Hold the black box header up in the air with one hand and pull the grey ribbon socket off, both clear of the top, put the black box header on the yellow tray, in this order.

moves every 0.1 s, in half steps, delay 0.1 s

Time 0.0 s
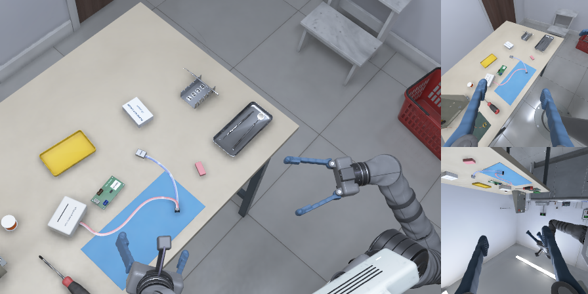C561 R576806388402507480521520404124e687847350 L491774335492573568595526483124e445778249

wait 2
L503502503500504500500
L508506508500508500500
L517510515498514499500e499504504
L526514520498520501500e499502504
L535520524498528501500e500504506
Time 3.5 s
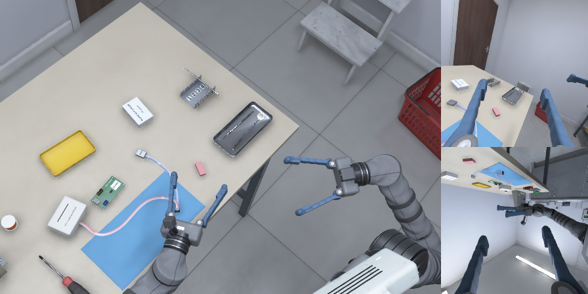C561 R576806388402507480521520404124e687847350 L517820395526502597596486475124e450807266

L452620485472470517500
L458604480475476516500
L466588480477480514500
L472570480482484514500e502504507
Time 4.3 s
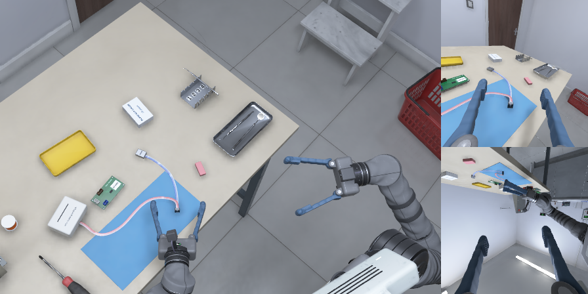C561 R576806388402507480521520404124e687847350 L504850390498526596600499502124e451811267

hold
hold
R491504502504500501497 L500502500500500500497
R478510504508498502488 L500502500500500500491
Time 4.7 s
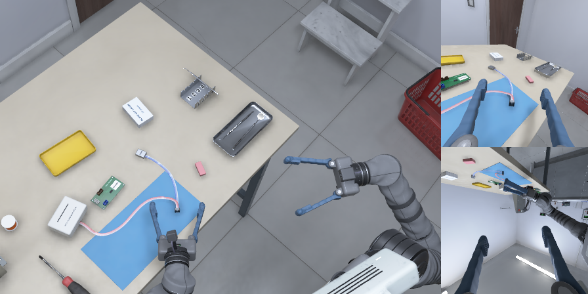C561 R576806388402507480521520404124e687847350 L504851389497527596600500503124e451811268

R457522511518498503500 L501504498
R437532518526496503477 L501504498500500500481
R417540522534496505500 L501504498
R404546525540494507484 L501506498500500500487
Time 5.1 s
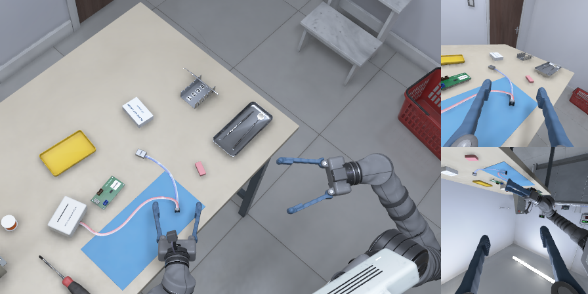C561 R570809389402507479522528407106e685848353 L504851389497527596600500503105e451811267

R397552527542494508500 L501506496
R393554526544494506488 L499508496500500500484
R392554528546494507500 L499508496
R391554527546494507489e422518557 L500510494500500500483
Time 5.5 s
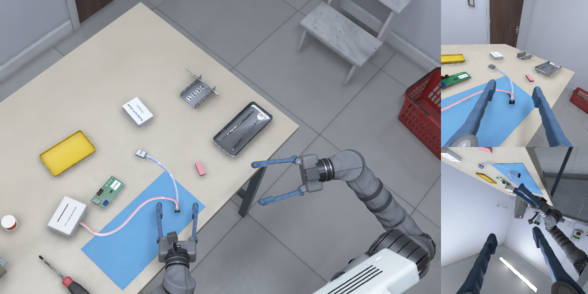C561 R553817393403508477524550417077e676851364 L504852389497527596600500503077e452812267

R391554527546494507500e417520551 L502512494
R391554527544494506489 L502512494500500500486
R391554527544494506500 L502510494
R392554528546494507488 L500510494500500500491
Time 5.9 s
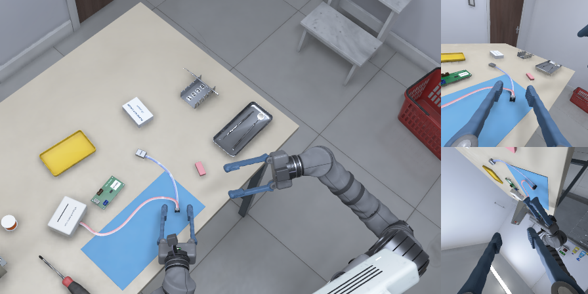C561 R535826398404510475524571433055e663854374 L504854388497527596600500504046e452813266

R391554527545494509500 L499508496
R392552528543494508492 L499508496500502500493
R399550526542496508500e412506523
R412544523538496506497e422504518 L501504498
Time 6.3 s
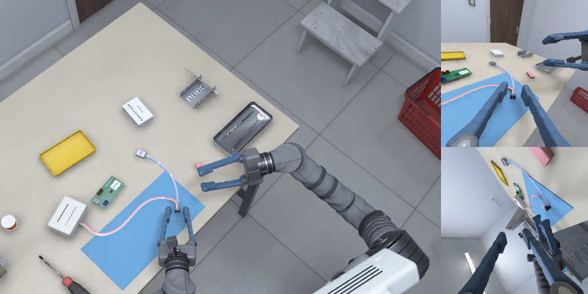C561 R519834402404511474523584452038e648855381 L504855387496527596600500504033e452814265

R433534517528498504500 L501504498
R453524512520498502500
R473514507
L500500500500500500497
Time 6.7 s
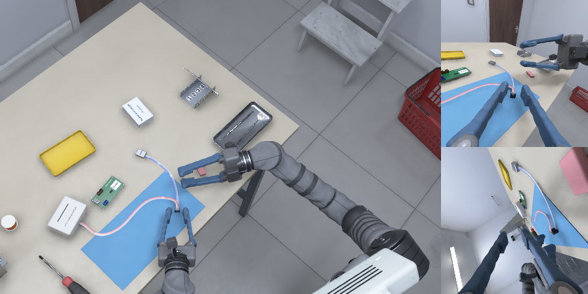C561 R505841406405513473521593471032e637855384 L504856387497527596600500503030e452814265

hold
L500500500
hold
hold
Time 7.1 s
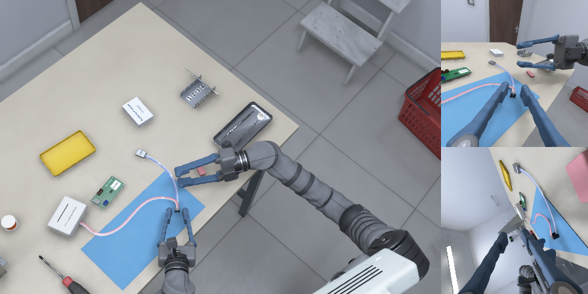C561 R503842406405514474521594473032e636855384 L504856387497527596600500503027e452814265

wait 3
L500504508500498500500
L500508516500498500497
L500514531500496500500
L499520539
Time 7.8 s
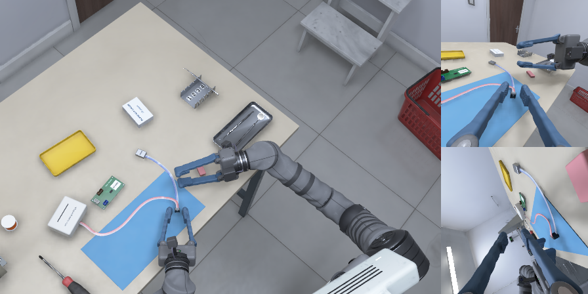C561 R503842406405514474521594473032e636855384 L504857388497527596600500503027e453815266

L500522535
L500520529500498500500
L498514520
L500510515
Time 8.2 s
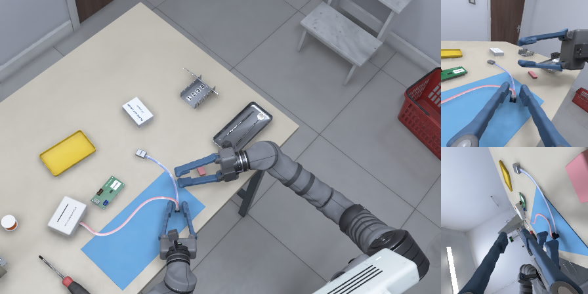C561 R503842406405514474521594473032e636855384 L504860393495527596600500505024e455817271

L500506508
hold
hold
hold
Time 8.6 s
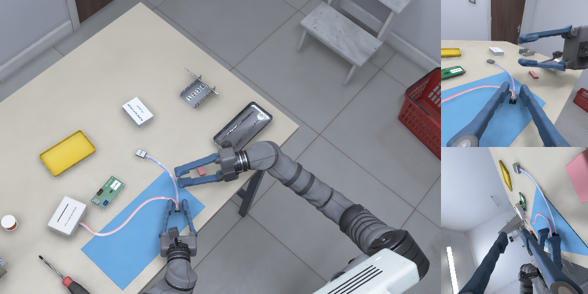C561 R503842406405514474521594473032e636855384 L504861395495527596600500505024e455818273

L500500500500500500475
hold
hold
hold
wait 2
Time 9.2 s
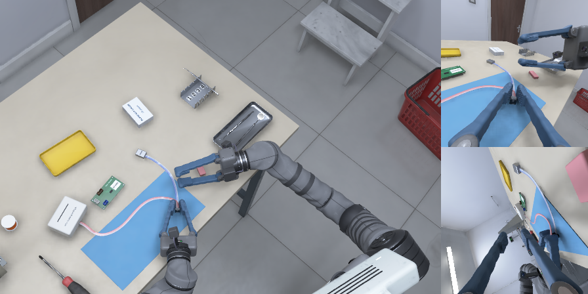C561 R503842406405514474521594473032e636855384 L504861395495527596600500505008e455818273

hold
hold
L500500500500500500522
hold
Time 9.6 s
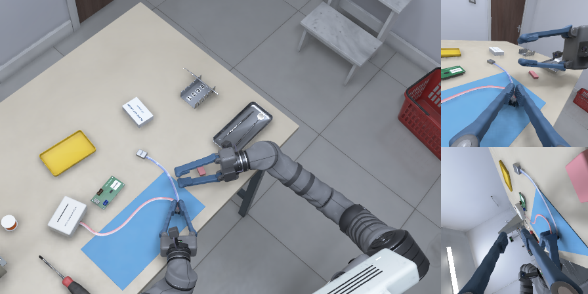C561 R503842406405514474521594473032e636855384 L504861395495527596600500505001e455818273

hold
hold
hold
hold
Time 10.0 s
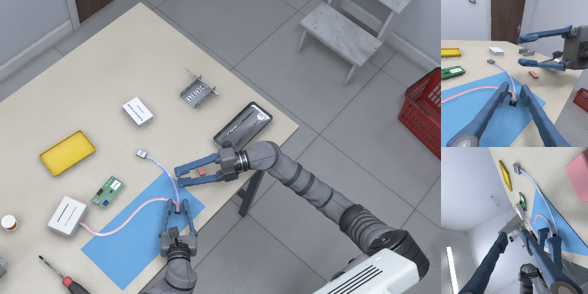C561 R503842406405514474521594473032e636855384 L504861395495527596600500505028e455818273

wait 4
L500500500500504500497
L501500498500508500493
L502500494500516500500
L504500493500520500491
L504502493498520499500
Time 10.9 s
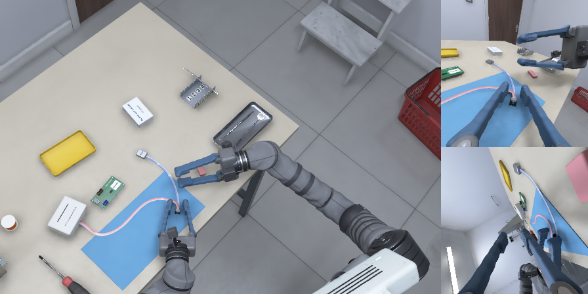C561 R503842406405514474521594473032e636855384 L504861395499527596600500501028e455817272

L504502495498516499500
hold
L501500498500506500500
hold
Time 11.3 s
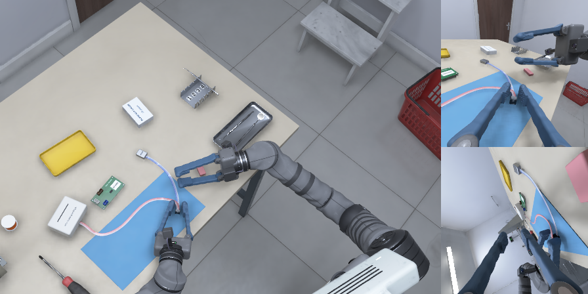C561 R503842406405514474521594473032e636855384 L505861394508528596600500492019e453814270

hold
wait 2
L500500500500500500495
L502498501
hold
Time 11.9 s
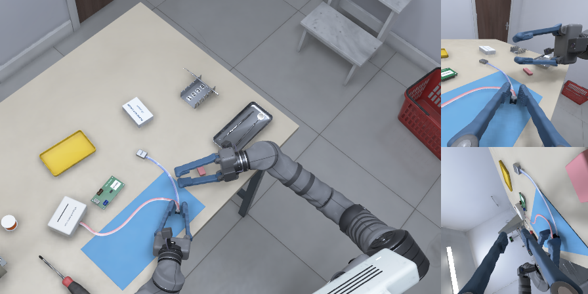C561 R503842406405514474521594473032e636855384 L505862394509528596600500491019e453813269

hold
hold
hold
L500500500500500500496
hold
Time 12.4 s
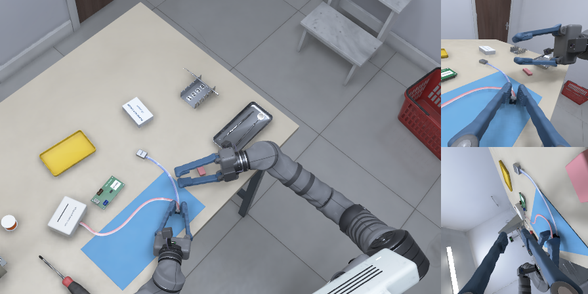C561 R503842406405514474521594473032e636855384 L505861394509528596600500491014e453813269

hold
hold
L500500500500500500497
hold
L500500500500500500497
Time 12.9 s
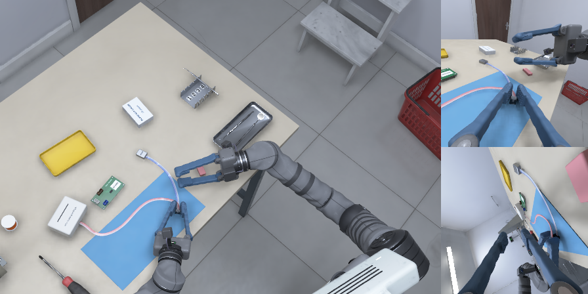C561 R503842406405514474521594473032e636855384 L505861394509528596600500491009e453813269

hold
hold
hold
L500500500500500500514
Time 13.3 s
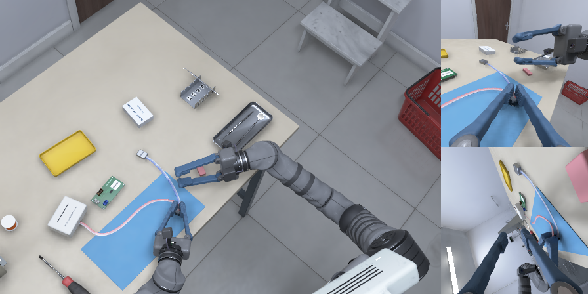C561 R503842406405514474521594473032e636855384 L505861394509528596600500491003e453813269

hold
hold
hold
hold
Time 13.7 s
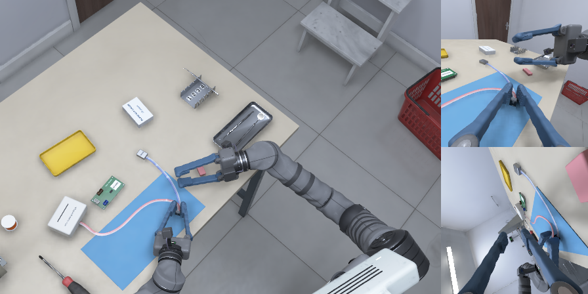C561 R503842406405514474521594473032e636855384 L505861394509528596600500491019e453813269

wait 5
L501500498500502500500
L501500496502506501500
L502500494502512501500
L504500493502516499500
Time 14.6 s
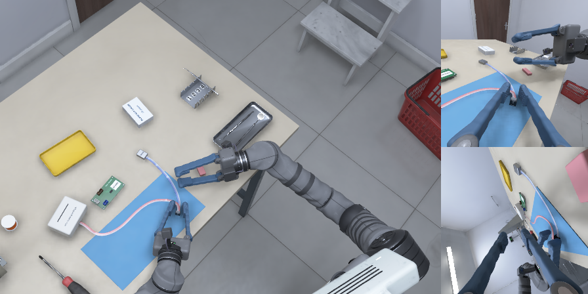C561 R503842406405514474521594473032e636855384 L505861394511527596599500489020e452813269

L504500493502516499500
L502500494502512501500
L501500496
L501500498500504500500
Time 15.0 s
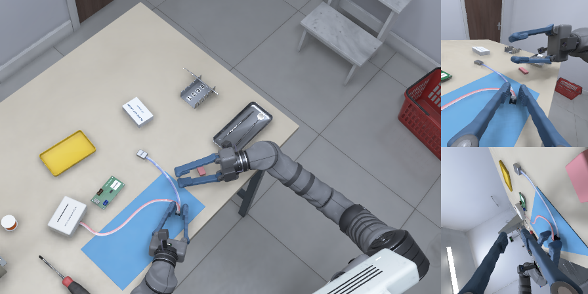C561 R503842406405514474521594473032e636855384 L506861393518526595598500481020e452813266

hold
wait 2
L500500500500500500493
hold
hold
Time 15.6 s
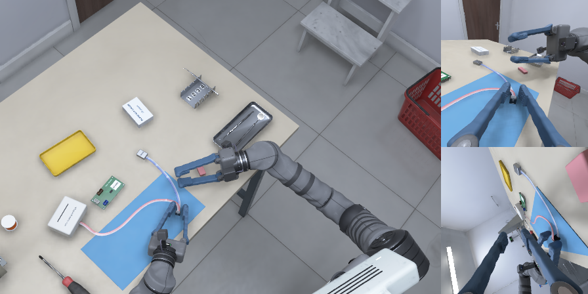C561 R503842406405514474521594473032e636855384 L506861393519526595598500480020e452813266

hold
hold
hold
L500500500500500500496
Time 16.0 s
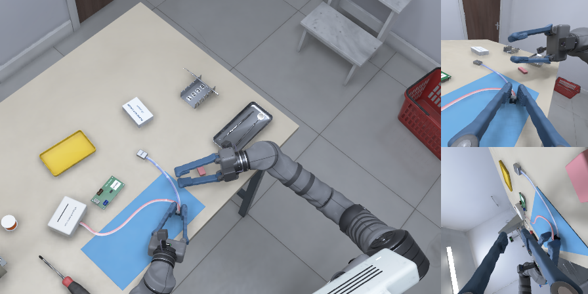C561 R503842406405514474521594473032e636855384 L506861393519526595598500480013e452813266

hold
L500500500500500500495
L500500500500500500495
L500500500500500500497
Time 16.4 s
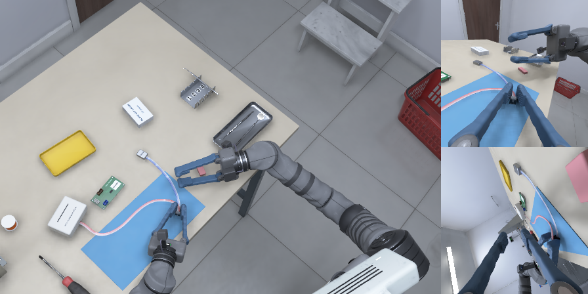C561 R503842406405514474521594473032e636855384 L506861393519526595598500480008e452813266

hold
hold
hold
hold
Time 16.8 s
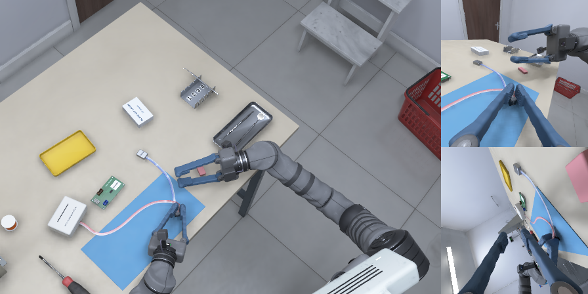C561 R503842406405514474521594473032e636855384 L506861393519526595598500480003e452813266

hold
hold
L500500500500500500516
hold
hold
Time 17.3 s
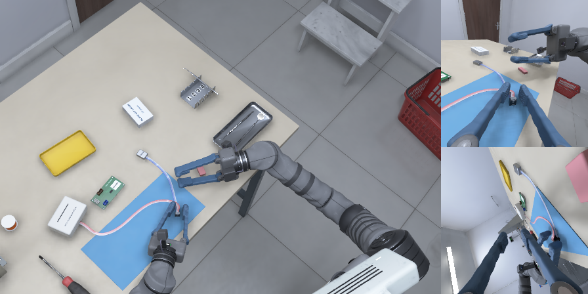C561 R503842406405514474521594473032e636855384 L506861393519526595598500480022e452813266

hold
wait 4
L500500500500496500500
L500500500500492500500
L498502499500484500500
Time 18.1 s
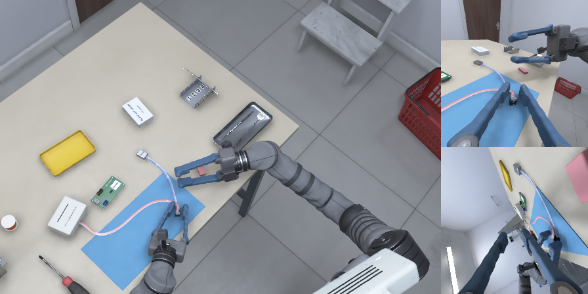C561 R503842406405514474521594473032e636855384 L506861393518526595598500481022e452813266

L496502499498476499500
L496502499498470499500
L494502498498470499500e512520524
L495502496498474501500e513520520
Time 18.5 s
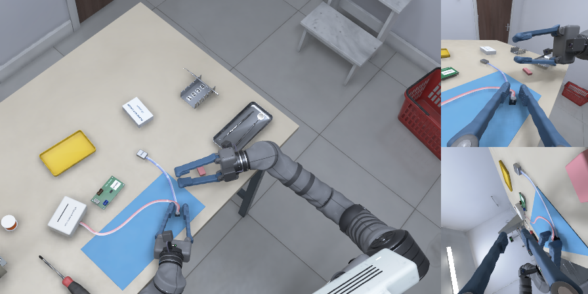C561 R503842406405514474521594473032e636855384 L505861393506527596600500494022e453815267

L497504497498480501500e510516515
hold
hold
hold
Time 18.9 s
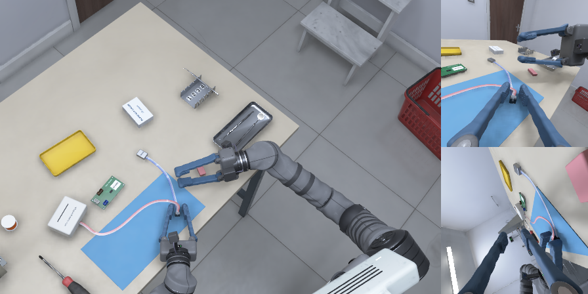C561 R503842406405514474521594473032e636855384 L505862392496528596600500504022e455818270

hold
hold
L500500500500500500491
L499498502
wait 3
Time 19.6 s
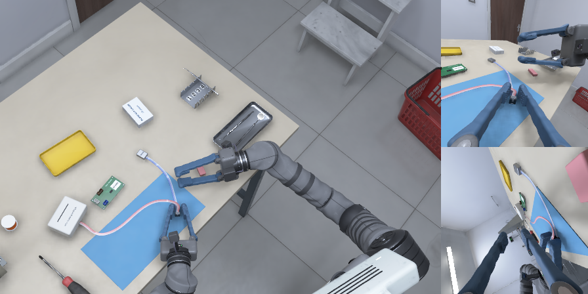C561 R503842406405514474521594473032e636855384 L505862392495528596600500505017e455818271

hold
L500500500500500500494
hold
L500500500500500500497
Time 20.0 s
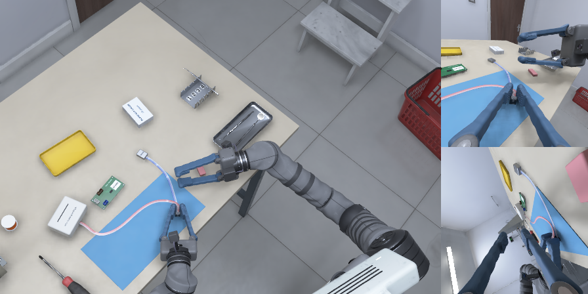C561 R503842406405514474521594473032e636855384 L505862392495528596600500505008e455818271

hold
hold
hold
L500500500500500500508
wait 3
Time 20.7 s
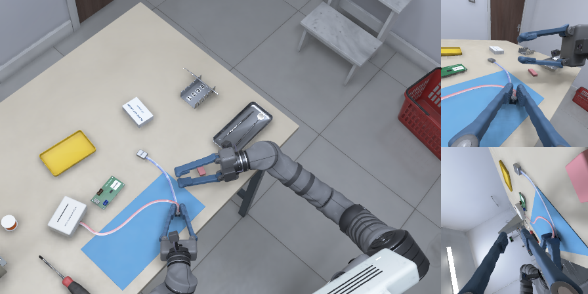C561 R503842406405514474521594473032e636855384 L505862392495528596600500505008e455818271

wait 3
L500498500
L500496500500500500496
hold
hold
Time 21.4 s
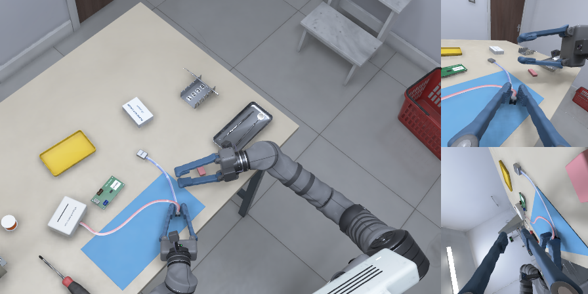C561 R503842406405514474521594473032e636855384 L505861392495528596600500505016e455818271

hold
L500500500500500500494
hold
hold
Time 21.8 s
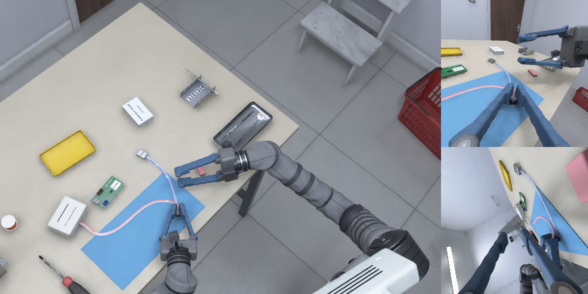C561 R503842406405514474521594473032e636855384 L505861392495528596600500505004e455817271

hold
L500500500500500500497
hold
hold
L499490502501500496500
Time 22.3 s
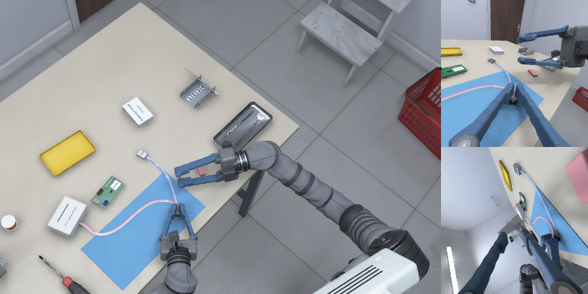C561 R503842406405514474521594473032e636855384 L505861392495528596600500505003e455817271

L499480504501498490500
L496474507501496482500
L495476509499494473500
L490480512500492465500
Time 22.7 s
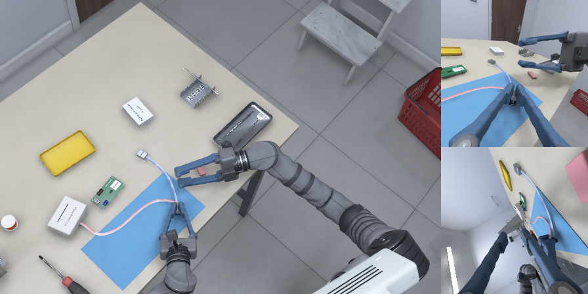C561 R503842406405514474521594473032e636855384 L504859393496528596600497505003e454817270

L488486513499490458500
L484488514500490456500
L484490514500490456500
L484490512500490454500
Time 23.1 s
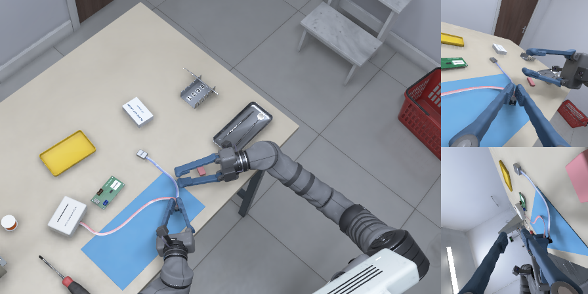C561 R503842406405514474521594473032e636855384 L503856395497529596596474511003e454817269

L486488515502488455500
L486488515500488454500
L486488515500490454500
L486488515500490454500
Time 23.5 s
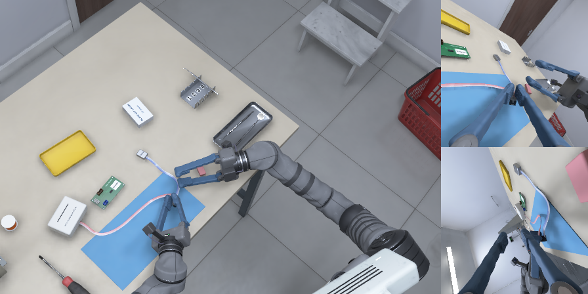C561 R503842406405514474521594473032e636855384 L500854397499529596585450517003e455819267

L484488514500490454500
L486490515500490456500
L484490514500490456500
L486488513500490454500
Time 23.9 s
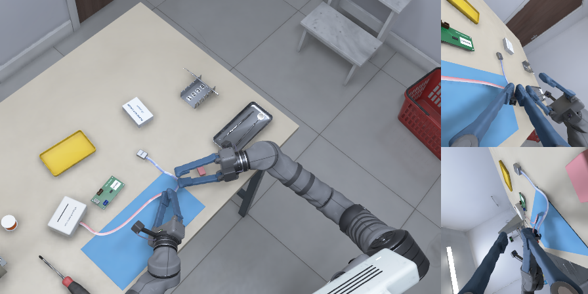C561 R503842406405514474521594473032e636855384 L497852400501530595568430521003e455820266

L486488515502488455500
L486490515500488454500
L486490515500490454500
L484486514500490454500
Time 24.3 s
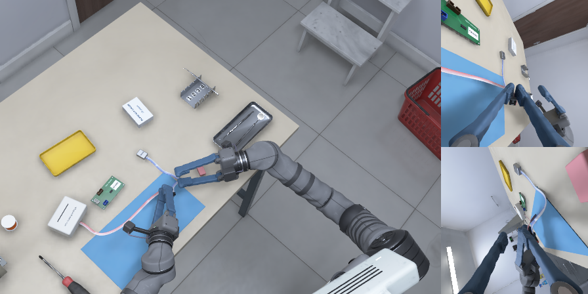C561 R503842406405514474521594473032e636855384 L495851402503529596546415525003e456822266

L484488514500490454500
L484490514500490456500
L486488515500490456500
L486488515500490456500
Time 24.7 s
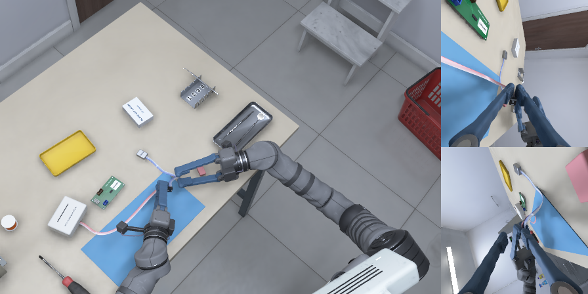C561 R503842406405514474521594473032e636855384 L492849405505528596520406527003e457824266

L486488515500488454500
L486490513501490459500
L489490511502490463500
L489492509502494471500
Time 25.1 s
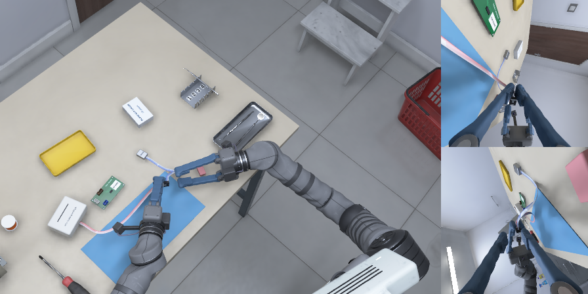C561 R503842406405514474521594473032e636855384 L490847407506527596494404528003e458825266

L494496507500496479500
hold
hold
hold
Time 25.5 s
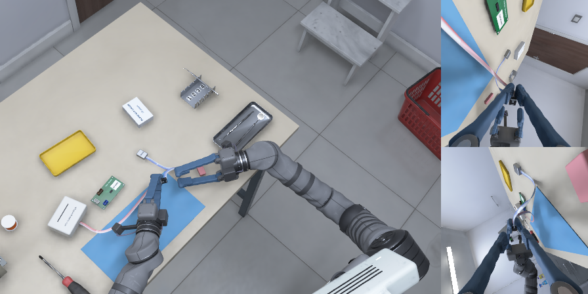C561 R503842406405514474521594473032e636855384 L489846408507526596480406527003e459826266

hold
R492500498
R483502495500500500495
R469504491
R460506489499502502494
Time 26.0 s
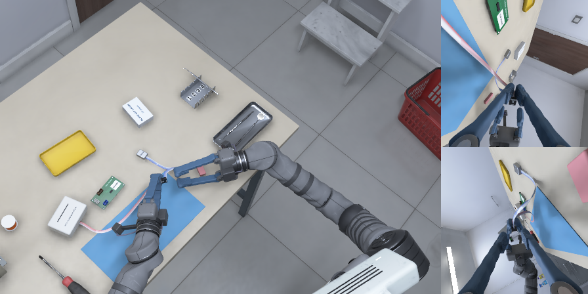C561 R502842406405514474521594473032e635855384 L489846408507526596479406527003e459826266

R460506489
R466506488
R475504493
R483502495
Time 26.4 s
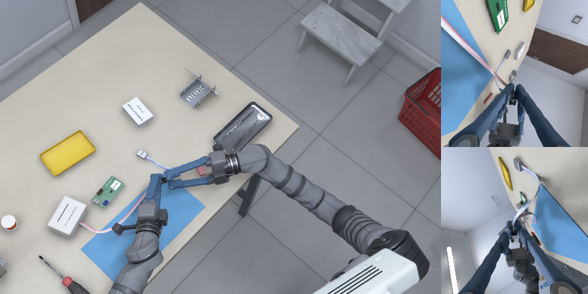C561 R496843404404513474520594473026e630856383 L489846408507526596480406527003e459827266

R488500497
hold
hold
R500500500500500500474
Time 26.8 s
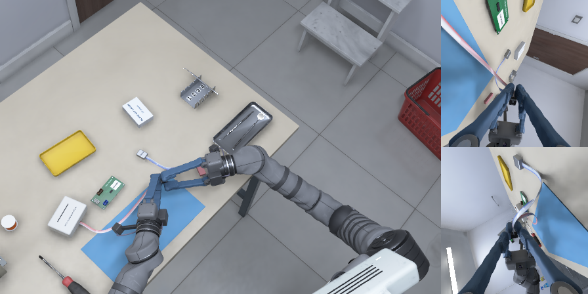C561 R493843403404513475520594473026e628856383 L489846408507526596480406527003e459827266

hold
hold
hold
hold
L500500500
